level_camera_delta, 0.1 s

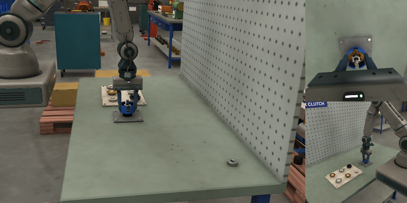R -88 451 1242, 0 100 0, -99 0 -17, 49. Base. Camera 498, 1 33 95, 100 -2 0

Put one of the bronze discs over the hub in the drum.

R500501500500500500510 B500500500
